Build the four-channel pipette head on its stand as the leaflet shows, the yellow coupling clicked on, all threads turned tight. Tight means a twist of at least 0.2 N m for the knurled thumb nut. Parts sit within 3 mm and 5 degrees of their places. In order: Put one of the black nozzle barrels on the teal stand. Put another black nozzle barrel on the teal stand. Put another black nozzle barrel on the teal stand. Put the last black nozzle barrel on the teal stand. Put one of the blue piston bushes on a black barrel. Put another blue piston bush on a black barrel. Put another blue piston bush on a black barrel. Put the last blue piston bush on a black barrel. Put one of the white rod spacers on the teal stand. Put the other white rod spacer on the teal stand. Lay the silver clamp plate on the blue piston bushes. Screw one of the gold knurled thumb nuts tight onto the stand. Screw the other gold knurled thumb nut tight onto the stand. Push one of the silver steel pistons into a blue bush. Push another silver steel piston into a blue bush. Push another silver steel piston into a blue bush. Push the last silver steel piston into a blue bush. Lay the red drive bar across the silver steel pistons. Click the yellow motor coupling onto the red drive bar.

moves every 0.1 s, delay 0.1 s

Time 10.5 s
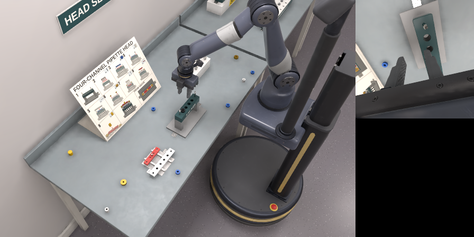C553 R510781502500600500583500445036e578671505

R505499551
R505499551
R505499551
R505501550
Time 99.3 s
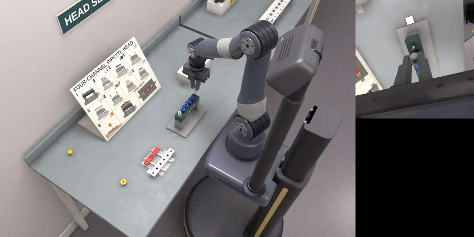C553 R522775504499600500583500445014e564662452

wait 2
R500500500
hold
R500504500
R499507500
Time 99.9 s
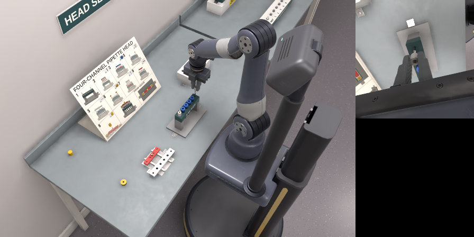C553 R522776504500600500583500445014e563663454

R499509500
R500510500
R500513500
R500515500
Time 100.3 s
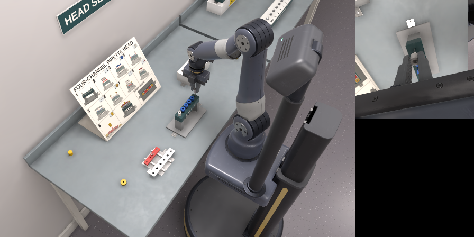C553 R522780505500600500583500445014e561663456

R500515500
R500514500
R500512500
R500509500
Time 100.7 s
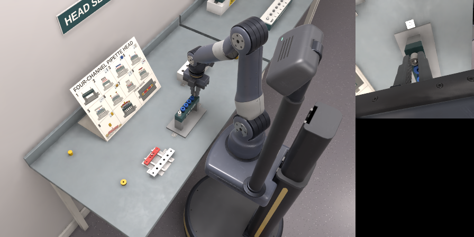C553 R522787505500600500583500445014e557665460

hold
hold
R500500500
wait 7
R500500500500500500514
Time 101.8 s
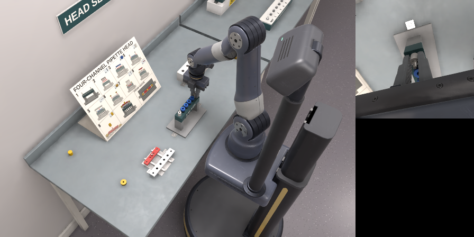C553 R522789505500600500583500445014e556665462

hold
hold
hold
hold
R501493500
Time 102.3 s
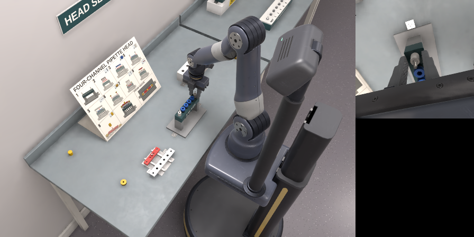C553 R522789505500600500583500445028e556665462

R501483500500500500505
R497473493
R492468482
R486474468
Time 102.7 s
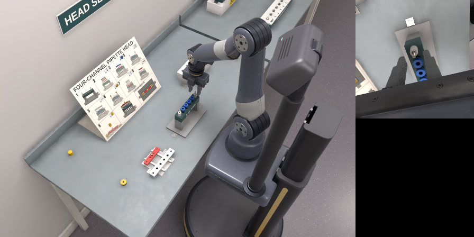C553 R521780502500600500583500445033e560664457

R480486457
R477497452
R477503451
R477508451
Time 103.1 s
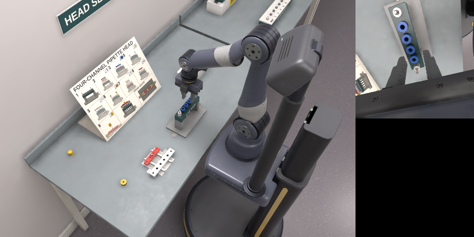C553 R512775484500600501583500445033e565662447

R477512451499501501500
R477514451
R477516452
R478519453
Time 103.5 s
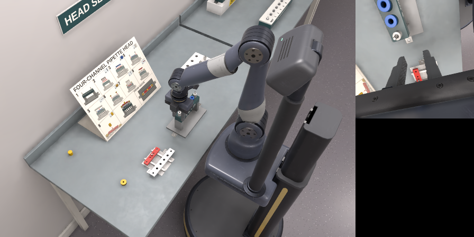C553 R502780462500600501583500444033e561662444

R478521453
R479524455
R479527457
R482530461
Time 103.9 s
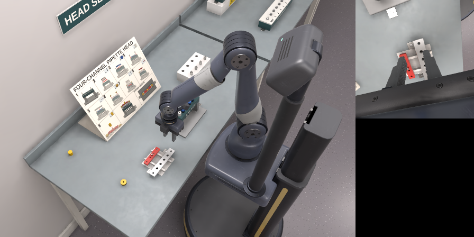C553 R492789442500600501583500444033e548664441

R485531468
R490529478
R494524489
R498515496
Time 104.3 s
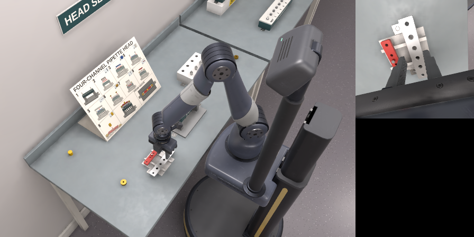C553 R487802430500600500583500444033e533671435

hold
hold
R501500501
hold
R501501501500501500500
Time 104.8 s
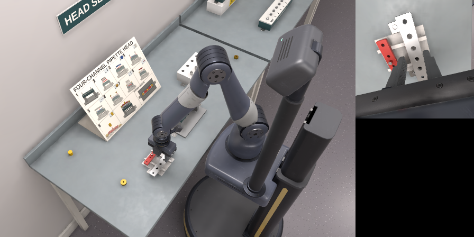C553 R486805429500600500583500444033e529673435

R501504501
R500508501500501500500
R500510501
R501511501
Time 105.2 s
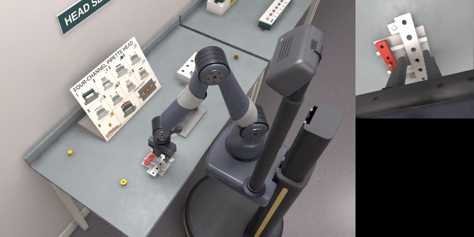C553 R486807430500600500582500443033e527674434

R501511500
R501510500
R500507500
R501504501
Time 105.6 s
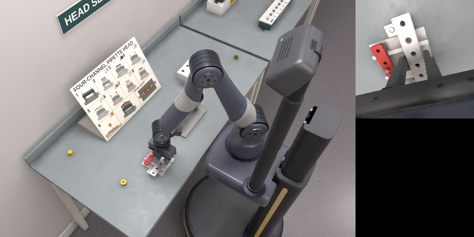C553 R486812430500600500582500442033e523676434

hold
R501500501
R501500500499500500467
hold
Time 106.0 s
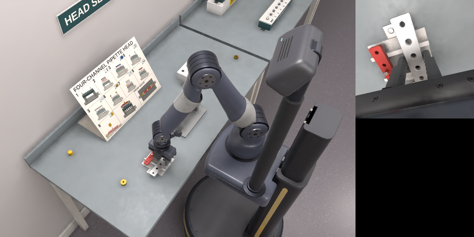C553 R486813430500600500582500443033e522677434

hold
hold
hold
hold
R501489502
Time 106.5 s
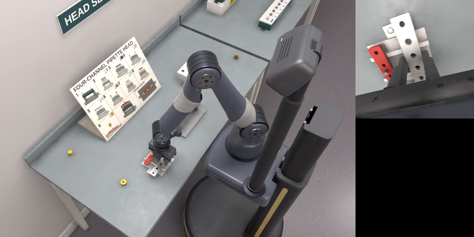C553 R486813430500600500582500443029e522677434

R504477504
R514471511
R524470519
R531470524
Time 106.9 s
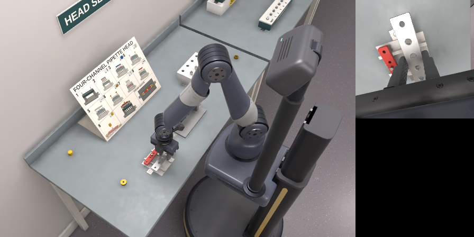C553 R490803433500600499582500443029e530672436

R535472527501499500500
R535474531
R532476534
R528478539
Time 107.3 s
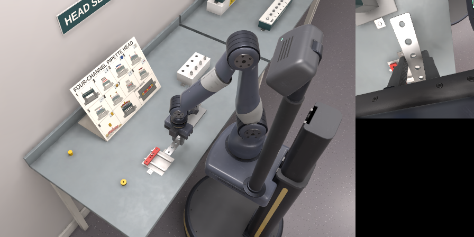C553 R504791445499600500582500443029e551664441

R523479543
R516480546
R511482548501499499500
R505484551
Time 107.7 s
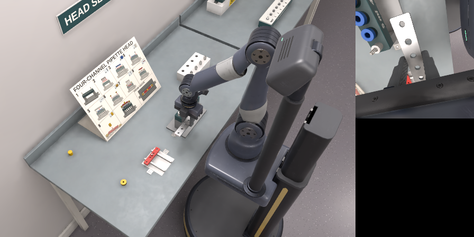C553 R513783463499600499582500443029e566661443

R501486552
R499490548
R499494542501499500500
R499499532
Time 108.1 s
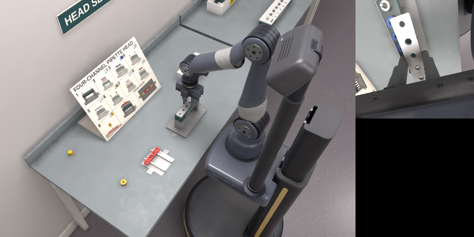C553 R514777484500600499583500444029e565662446

R500503521
R500503510500500500500
R500501503
hold
